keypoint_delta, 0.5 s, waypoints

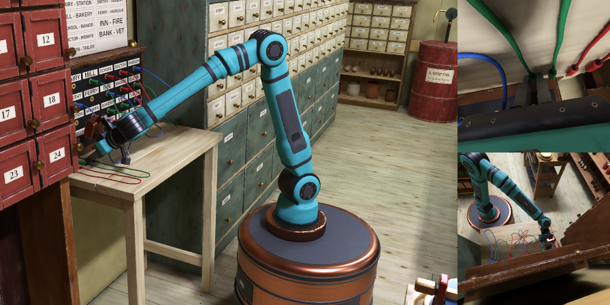R -464 662 1591, -72 64 26, -34 0 -94, 12. Camera 678, 1 36 93, 100 -4 0

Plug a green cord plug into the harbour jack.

R519451470519487539526499564
